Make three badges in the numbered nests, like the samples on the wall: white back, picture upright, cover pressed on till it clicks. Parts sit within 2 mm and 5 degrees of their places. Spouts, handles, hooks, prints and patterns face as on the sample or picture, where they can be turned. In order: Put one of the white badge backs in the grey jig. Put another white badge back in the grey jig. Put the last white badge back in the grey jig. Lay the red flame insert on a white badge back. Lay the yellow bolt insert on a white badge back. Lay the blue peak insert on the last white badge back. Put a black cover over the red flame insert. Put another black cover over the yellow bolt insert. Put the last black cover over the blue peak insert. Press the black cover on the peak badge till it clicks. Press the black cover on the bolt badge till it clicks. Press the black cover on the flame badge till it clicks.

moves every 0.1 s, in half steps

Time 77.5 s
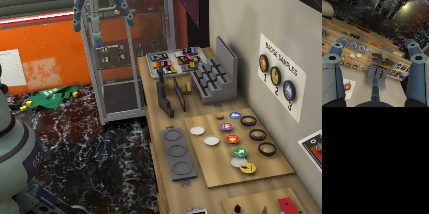C532 R457574463501600500496500600142t500418647i571541647m429541647e370504462

hold
B501498501
B504494502
B508488504
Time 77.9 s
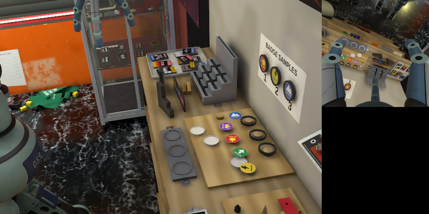C532 R458574463501600500496500600142t500418647i571541647m429541647e371504461

B512481506
B516475507
B519471508
B521468510
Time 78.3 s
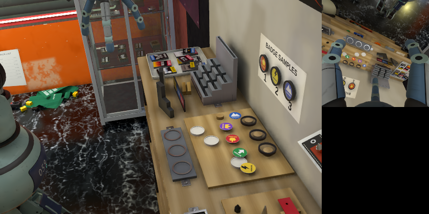C532 R466574454501600500493500600142t500418647i571541647m429541647e378504451

B522467511
B522465511
B522466511
B521467510
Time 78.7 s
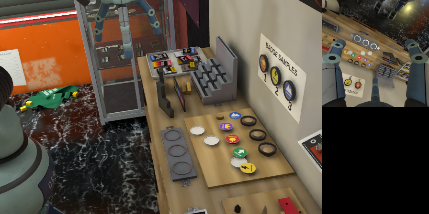C532 R476574442501600500490500599142t500418647i571541647m429541647e389504437

B520470509
B518473508
B515477508
B511483506
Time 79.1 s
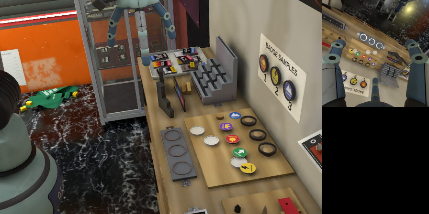C532 R485574434500600501488500599142t500418647i571541647m429541647e397504426

B507489504
hold
hold
hold
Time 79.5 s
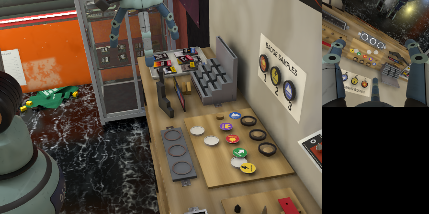C532 R486574433500600500487500599142t500418647i571541647m429541647e400504424

hold
hold
R507512504500502500500t500504500i496498500m504498500
R512528511500504500500t500512500i490494500m510494500
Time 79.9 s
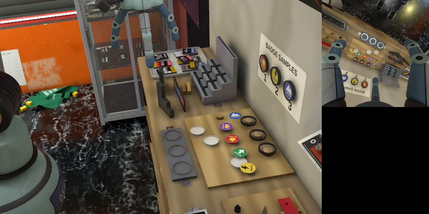C532 R487576434500600500488500599141t500421647i568539647m432539647e400504424

R522548518500506500500t500512500i490494500m510494500
R530562524500510500500t500509499i491495499m509495499
R536576529500512500500t500506500i491495500m509495500
R539582532500514500500t500505500i490495500m510495500
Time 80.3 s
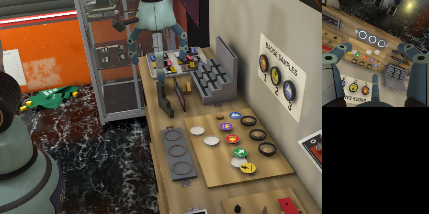C532 R493590439500600500496500600113t500434647i555532647m445532647e409505425

R541584532500514500500t500506500i492495500m508495500
R539584532499512498500t500507500i496498500m504498500
R539586532499512498500t500508500i497498500m503498500
R539584532500514500500t500497500i497498500m503498500
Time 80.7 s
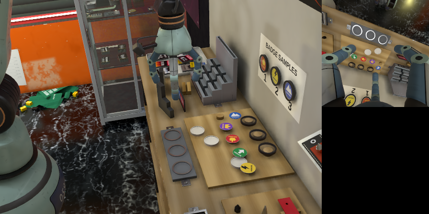C532 R502608446500600499505501600098t500442647i549528647m451528647e423509428

R538578530502514499500t500496500i496498500m504498500
R533568526501510498500t500501500i500500499m500500499
R522550518499508498500i499499500m501499500
R514532513t500506500i502501500m498501500
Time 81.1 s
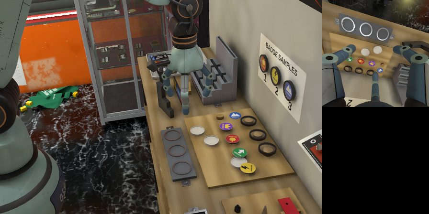C532 R508621451500600499513501599095t500442647i547527646m453527646e435514432

R509516508t500503500
hold
hold
hold
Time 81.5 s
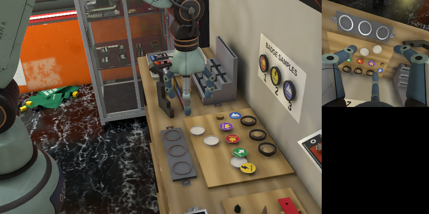C532 R509622452500600500513500599095t500444647i548528647m452528647e437515433

hold
R506512505500502500500t500505500i495497500m505497500
R511524509t500511500i490494500m510494500
R516532512500502500500t500510500i490494500m510494500
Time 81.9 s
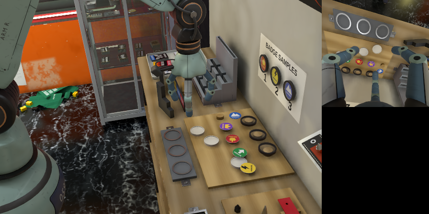C532 R510626453500600499514501599081t500452647i542524647m458524647e439517433

R516536512500504500500t500511500i490494500m510494500
R514540511502504499500t500512500i490494500m510494500
R511542509502504499500t500512500i490494500m510494500
R508544506500504500500t500502499i497498499m503498499
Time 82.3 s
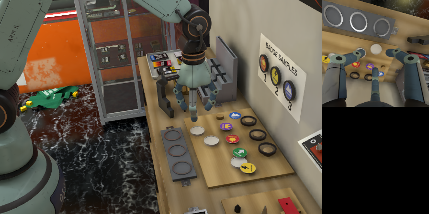C532 R513635455500600500517500599054t500465647i530517647m470517647e445521435

R505544503500504500500t500503500i496498500m504498500
R502538501t500503500i498499500m502499500
R500532500500502500500t500503500
R500518500t500502500i497499500m503499500
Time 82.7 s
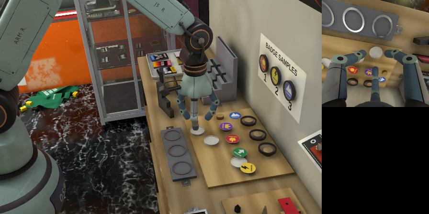C532 R514642455499600500519500598049t500468647i528516646m472516646e450524437

Rt500501500i499500500m501500500
Rt500499500
Rt500499500i501500500m499500500
R500502500
R500508500
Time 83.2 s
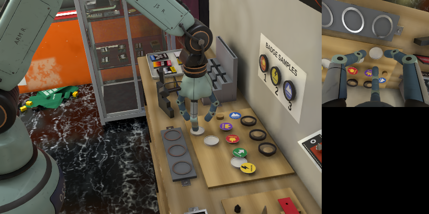C532 R514643455500600500519500598049t500467647i528516646m472516646e450524437

R501518502
R501526502
R501532502
R500528500
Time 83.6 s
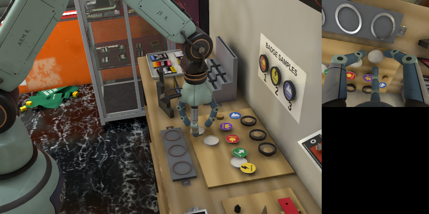C532 R514649456499600500519500598049t500467647i528516646m472516646e453527438

R500520500
R498510501
hold
R500502500
hold
Rt500505500i496498500m504498500
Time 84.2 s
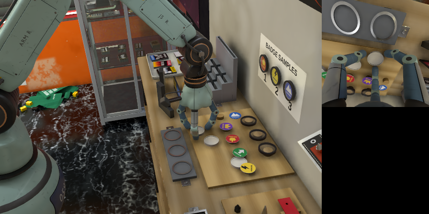C532 R514650456500600500519500598049t500467647i528516646m472516646e454528438

hold
R500500500t500505500i496498500
Rt500505500i496498500m504498500
Rt500505500i496498500m504498500
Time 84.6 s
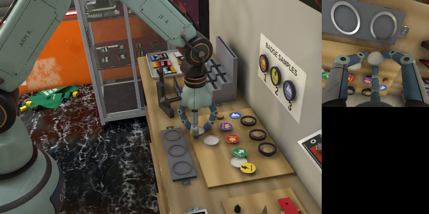C532 R514650456500600500519500598039t500473647i524514647m476514646e454528438

Rt500501500i499500500m500501500
Rt500501499i498499499m502499499
hold
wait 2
R500484500
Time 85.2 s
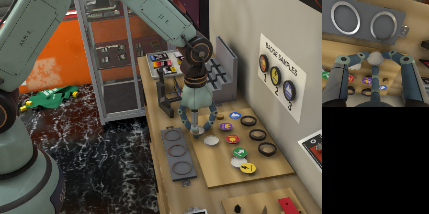C532 R514650456499600500519500598038t500474646i523514647m476514646e454528438

R496466499
R478452496499500498500
R454452493
R431472491
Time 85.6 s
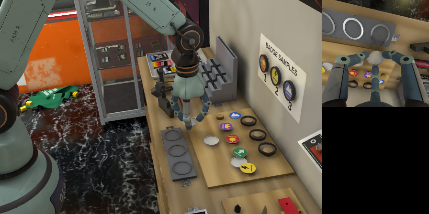C532 R507641455501600500519500598038t500474646i523514646m476514646e446521436

R422496490
R439514491501500502500
R465520494
R485516498
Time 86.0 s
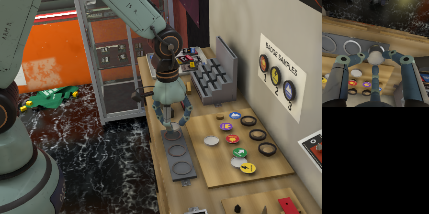C532 R496644453500600500519500598038t500474646i523514646m476514646e440517435

hold
hold
hold
R500506500
R500514500
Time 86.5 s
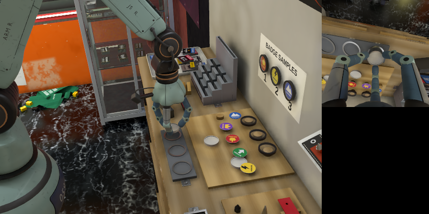C532 R496645453500600500519500598038t500474646i523514646m476514646e440517435

R500520500
R500522500
R500520500
R498514501
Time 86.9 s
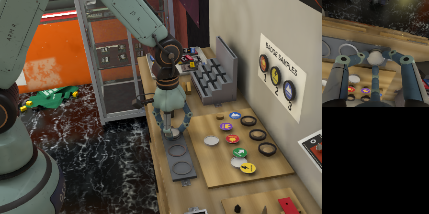C532 R495649453500600500519500598038t500474646i523514646m476514646e443519436

R501506502
R501502502
hold
hold
Rt500501500
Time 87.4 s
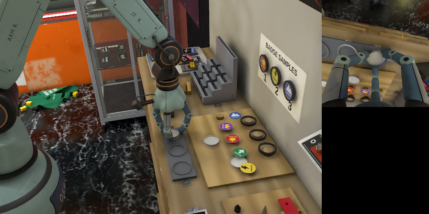C532 R495650454500600500519500598038t500474646i523514646m476514646e444520436

Rt500501500i499500500m501500500
Rt500499500i501501500m499501500
Rt500497500i503502500m497502500
Rt500495500i504502500m496502500
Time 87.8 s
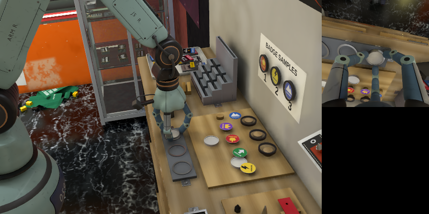C532 R495650454500600500519500598042t500472647i525515647m474515646e444520436

Rt500495500m498501500
Rm499501500
hold
R500498500
R500484500m499500500
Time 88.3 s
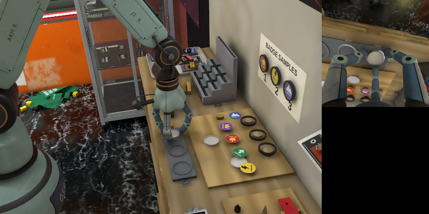C532 R495650454500600500519500598048t500468647i527516647m473516646e443520436

R503470497
R522460491
R545460483500498500500
R571474473500494500500
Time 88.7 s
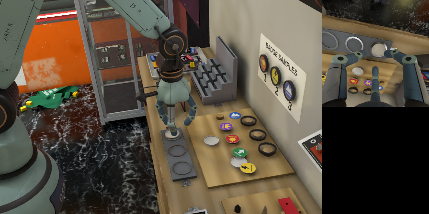C532 R500642452500600500518500598048t500468647i528516647m472516646e441518434

R586494466500492500500
R588506468500492500500
R583510469500492500500
R556516477
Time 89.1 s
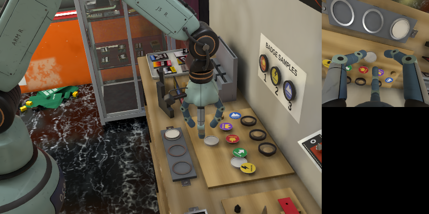C532 R519642445499600500512500599048t500468647i528516647m472516646e452525432

R530520487499496498500
R512514497
hold
hold
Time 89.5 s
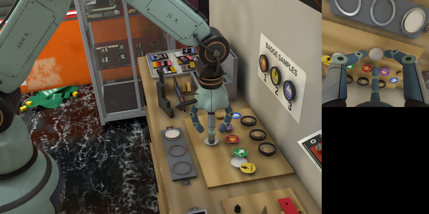C532 R523645443500600500511500599048t500468647i528516647m472516646e455528432

hold
R500506500
R500514500
R499520502
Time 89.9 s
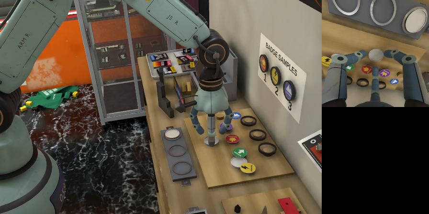C532 R523646443500600500511500599048t500468647i528516647m472516646e456529432

R499522502
R501520502
R500516500
hold
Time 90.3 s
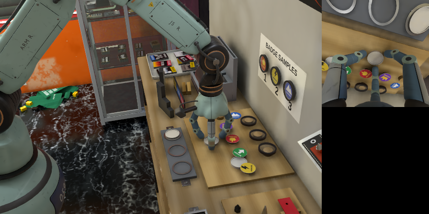C532 R523650443500600500511500599048t500468647i528516647m472516646e458530433

R500502500
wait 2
Rt500505500i496497500m504498500
hold
Rt500505500i496497500m504498500
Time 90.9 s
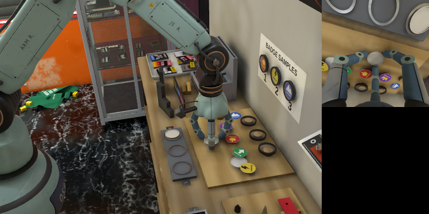C532 R523650443500600500511500599042t500472647i525514647m474515646e458531433

Rt500505500i495498500m504498500
Rt500505500i495498500m504498500
Rt500501499i498499499m502499499
Rt500501499i498498499
hold
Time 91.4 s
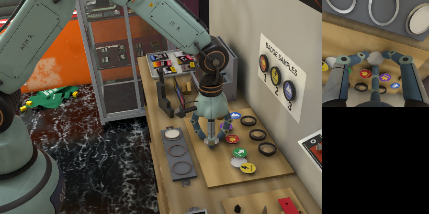C532 R523650443500600500511500599037t500474647i523513647m476514646e458531433

hold
Ri498499499
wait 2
R500486500
R498470499
R484456494
